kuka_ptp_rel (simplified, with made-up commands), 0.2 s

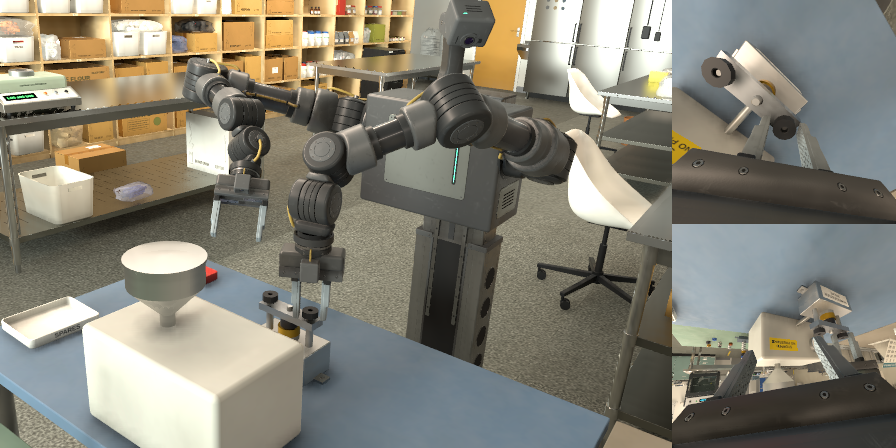R joints 111 50 -110 127 -43 -22 120, 560 -192 1043, 61 41 -68, -62 78 -8, 80. L joints 114 -7 -136 67 -51 40 -162, 621 49 972, 0 0 -100, -51 86 0, 38. Torso joints 716. Base. Camera 1436 659 1516, -77 -53 -34, -58 81 5

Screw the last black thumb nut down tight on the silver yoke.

R: PTP_REL {A1 0.03, A2 -0.03, A3 0.00, A4 0.04, A5 -0.03, A6 -0.03, A7 0.06}
L: PTP_REL {A1 0.03, A2 0.05, A3 0.03, A4 0.09, A5 0.00, A6 -0.05, A7 0.02}
L: GRIP(46.1)
